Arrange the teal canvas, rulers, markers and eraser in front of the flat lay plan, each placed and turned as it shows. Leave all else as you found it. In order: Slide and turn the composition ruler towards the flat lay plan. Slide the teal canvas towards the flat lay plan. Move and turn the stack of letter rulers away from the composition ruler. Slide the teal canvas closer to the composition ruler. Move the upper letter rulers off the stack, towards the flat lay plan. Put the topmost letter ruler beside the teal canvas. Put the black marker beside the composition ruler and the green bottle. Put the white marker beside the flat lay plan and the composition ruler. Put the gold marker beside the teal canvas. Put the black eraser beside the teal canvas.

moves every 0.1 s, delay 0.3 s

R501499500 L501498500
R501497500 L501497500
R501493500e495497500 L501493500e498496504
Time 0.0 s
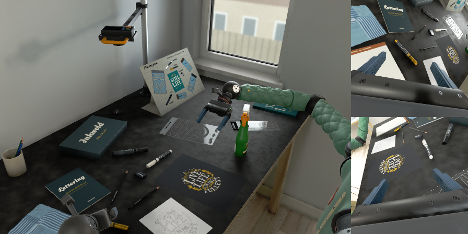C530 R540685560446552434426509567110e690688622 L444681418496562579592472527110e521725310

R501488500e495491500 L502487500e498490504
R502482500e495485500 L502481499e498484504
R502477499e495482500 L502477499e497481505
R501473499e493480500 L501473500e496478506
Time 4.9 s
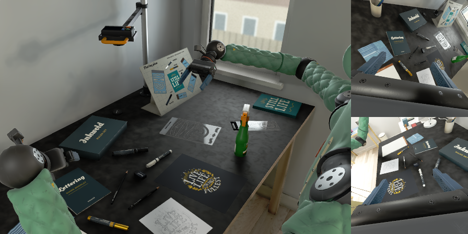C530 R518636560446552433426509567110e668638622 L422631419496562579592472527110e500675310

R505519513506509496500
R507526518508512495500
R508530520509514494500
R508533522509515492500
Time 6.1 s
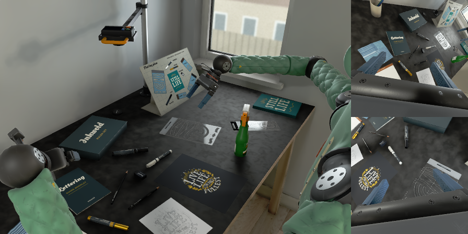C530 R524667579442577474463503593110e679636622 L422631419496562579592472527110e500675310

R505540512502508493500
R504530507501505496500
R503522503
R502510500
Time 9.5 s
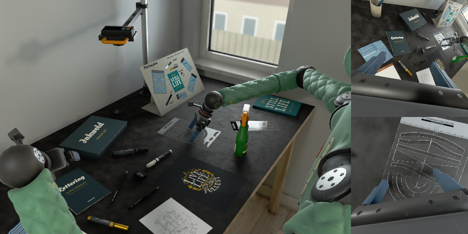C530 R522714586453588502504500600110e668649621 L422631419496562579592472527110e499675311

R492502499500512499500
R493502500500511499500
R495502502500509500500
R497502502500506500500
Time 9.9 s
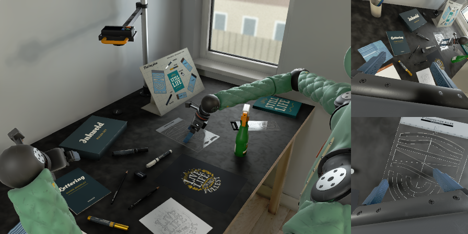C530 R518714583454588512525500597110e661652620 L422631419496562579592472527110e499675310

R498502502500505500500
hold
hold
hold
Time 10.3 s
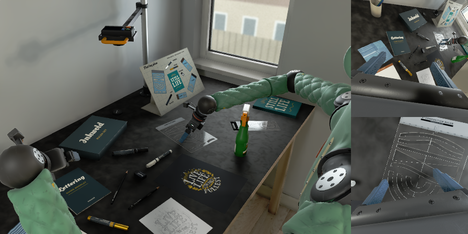C530 R515714583456588517536500593110e657654620 L422631419496562579592472527110e499675310

R498502504500504500500
R495502506500507500500
R493502509500509500500e484503498
R493502511500509500500
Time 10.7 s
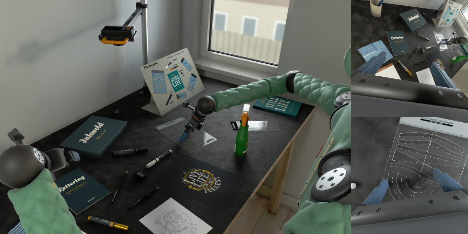C530 R514714583457588518538500592110e656655620 L422631419496562579592472527110e499675310

R493502513500509500500
R495502512500508500500
R496502511500506500500
R498502508500504500500
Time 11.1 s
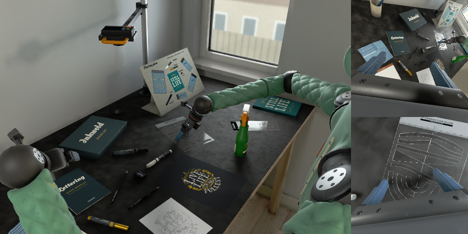C530 R511714587459588523548500588110e652655619 L422631418496562579592472527110e500675310

R499502505
hold
hold
hold
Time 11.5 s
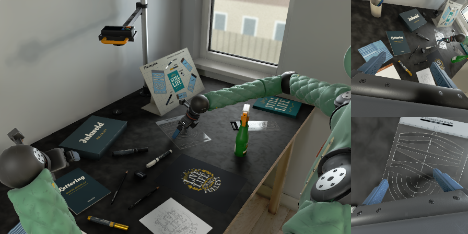C530 R509714591461588526556500583110e650656619 L422631419496562579592472527110e500675310

R505489503
R511477506500499500500
R525469511500496501500
R540470517501493501500
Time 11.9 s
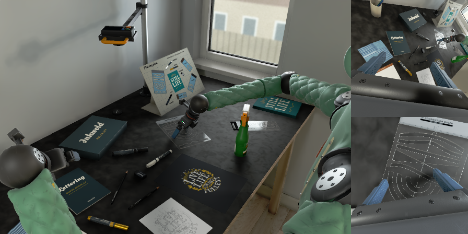C530 R509714591461588526556500583110e650656619 L422631418496562579592472527110e500675310

R548473520501492501500
R549475521500493501500e551476501
R548479521500493501500
R549481521501493501500
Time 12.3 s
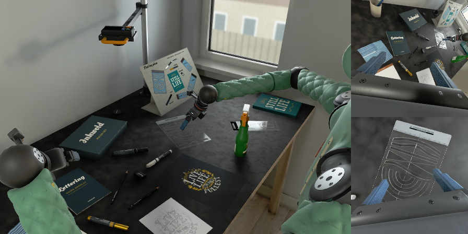C530 R521702596459588525550499586110e662650621 L422631419496562579592472527110e500675310

R548483520501494501500
R550483520500495501500
R552483520500495502500
R552483519500496502500
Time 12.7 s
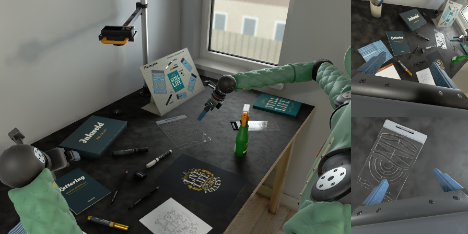C530 R541694605455587521541499591110e687639620 L422631419496562579592472527110e500675310

R552484519501497502500
R551486519501498502500
R552487519
R552488518500499501500
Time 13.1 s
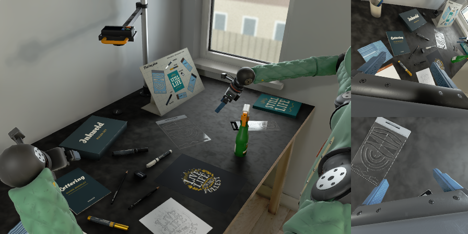C530 R562687614451585518535500594110e712629613 L423631419496562579592472527110e500675310

R552488517501501502500e543481471
R552489516501502502500
R553489516501503502500
R553491516501505502500
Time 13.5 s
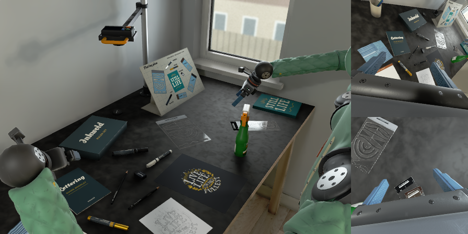C530 R584682622449584518534500594110e734617602 L422631419496562579592472527110e499675311

R554493516501506502500
R554494516501507502500e531484465
R554495517501508502500e529487465
R555496517501509502500e527489465
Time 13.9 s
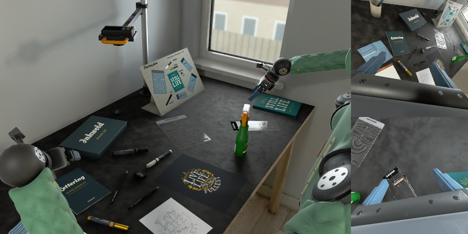C530 R606678629447582523539500592110e753608586 L423631419496562579592472527110e499675311

R554498517501509502500e523489467
R554501517501509502500e521490468
R555504518501510501500e518490470
R553505517501509501500e515493473
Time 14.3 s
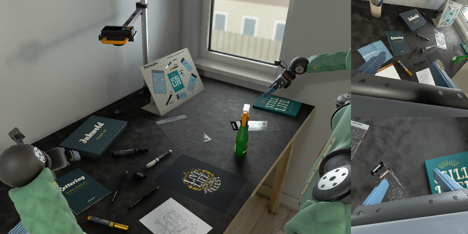C530 R629677637448580530550500587110e767601570 L422631419496562579592472527110e499675311

R553509518501509501500e514495475
R551512517501509501500e512499479
R545517515501508501500
R538521513501507501500
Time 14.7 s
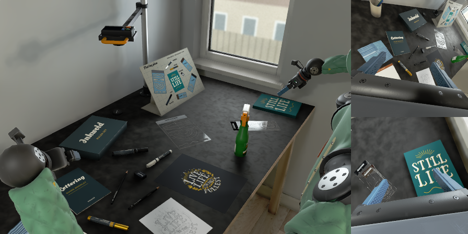C530 R652679644450578538561500579110e776597555 L422631419496562579592472527110e499675311

R523521508
R512518504501502500500
R504510501
hold
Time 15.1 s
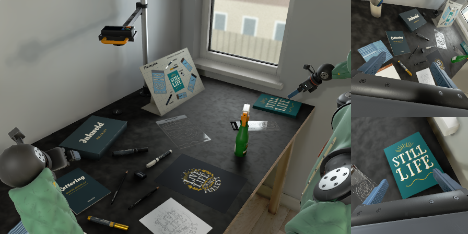C530 R669688651454577544569500572110e780597547 L423631419496562578592472527110e499675311

R501498498
hold
hold
L501499499
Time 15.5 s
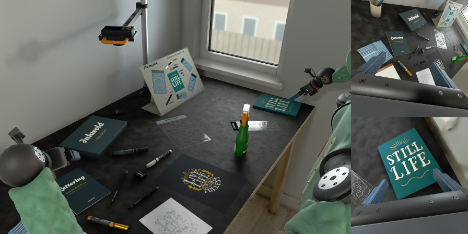C530 R671692652454576545570500571110e780597548 L422631419496562578592472527110e499675311

R499506504
R496519513
R495530516e488514527
R497534513e489517524
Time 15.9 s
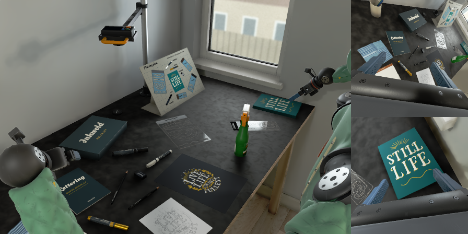C530 R671692652454576545570500571110e780597548 L422631419496562578592472527110e499675311

R500530508e491515519
R500520502500500500500e494510513
R501510499e496505508
R501504498e498504505
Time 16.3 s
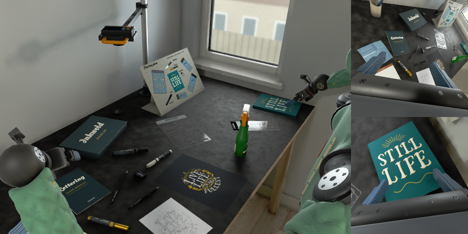C530 R669705658454577545570500572110e776602556 L422631419496562578592472527110e499675311

R500501499
hold
hold
hold
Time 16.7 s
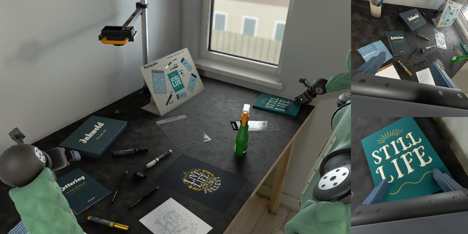C530 R669709658454576545570500571110e775604559 L423631419496562578592472527110e499675311

hold
R492501500
R482501501500501500500
R472502502
R467502503500502500500
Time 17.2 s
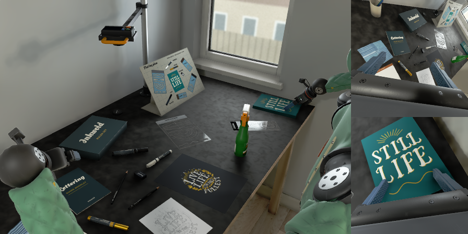C530 R669709658454576545570500571110e775604559 L422631419496562578592472527110e499675311

R463502503
R462502502499502500500
R460502501499502499500
R460502501500502500500
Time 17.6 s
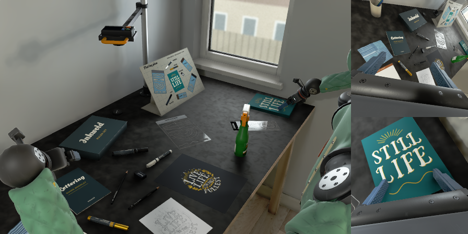C530 R659709659455576546571500570110e772610564 L422631419496562579592472527110e499675311

R461502500500502500500e478518527
R460502499500503500500e478517527
R460502498e475514528
R460502498500502500500
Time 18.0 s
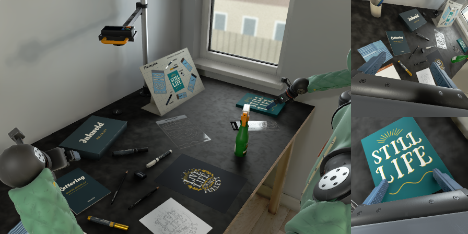C530 R643709660456576547573500568110e766617574 L422631419496562578592472527110e499675311

R461502497499502500500
R461502496499502500500
R460502495500502500500
R461502493500503500500
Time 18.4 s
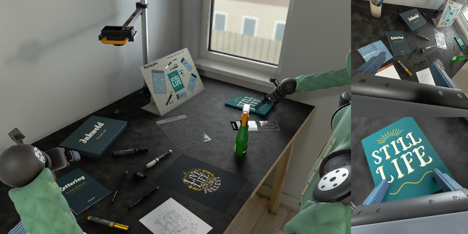C530 R626709659458576549575500566110e757622584 L422631419496562578592472527110e499675311

R462502492
R462502492499502500500
R461502491499502500500
R462502490500503500500
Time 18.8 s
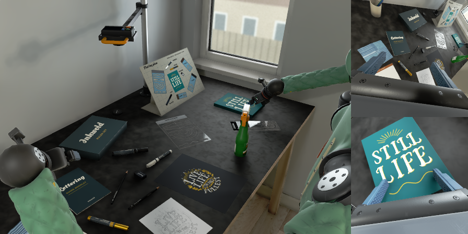C530 R610709658459576551578500563110e746625594 L422631419496562578592472527110e499675311

R462502489
R463502488499502500500
R466502488499502499500
R469502488500502500500
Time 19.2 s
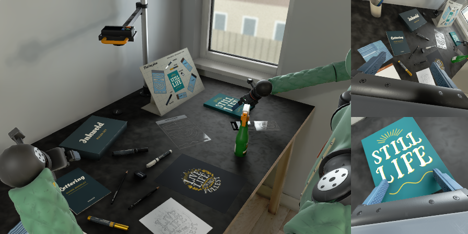C530 R594709654461576552580500560110e733626603 L422631419496562578592472527110e499675311

R474502489500502500500
R480502490
R485502492e477500511
R490502495499501500500
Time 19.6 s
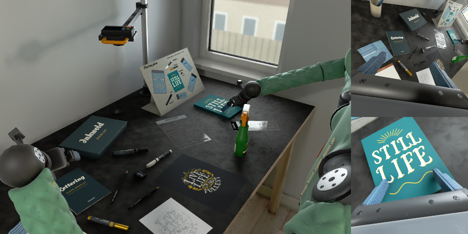C530 R580709650463576553582500557110e720628610 L422631419496562578592472527110e499675311

R495502497
R499502498
hold
hold
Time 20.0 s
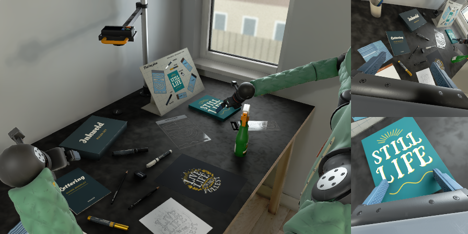C530 R573709647464576554583500556110e713628613 L422631419496562579592472527110e499675311

R506493495499497499500
R511484491499493499500
R520481485499488500500
R526484480499483500494
R530489477499481500500
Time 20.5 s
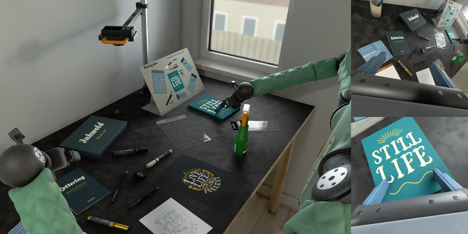C530 R573709646464577553582500557110e713628613 L422631419496562578592472527110e499675311

R529492477499481499500e536499478
R529494477499481499500e534500478
R527495477499481499500e532498479
R527496477499481499500e529496479
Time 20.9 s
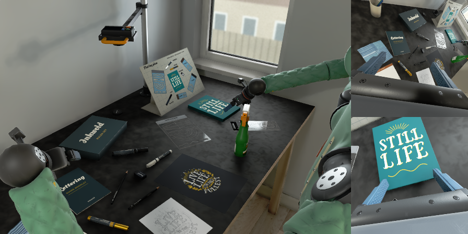C530 R582702639454578543568500573110e730626605 L423631419496562579592472527110e500675310

R528497478499481499500
R529498477499481499500
R530499477500481499500
R528500477500481499500
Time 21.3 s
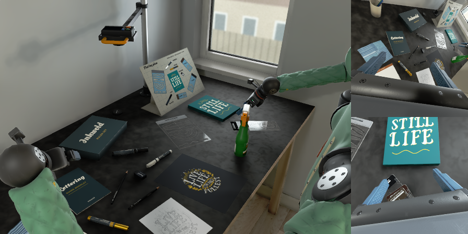C530 R594701629445579528545500589104e745625594 L422631419496562578592472527110e499675311

R527501477500481499500e518496482
R525502479499483499500
R523503482500485499500
R518504487500489499500
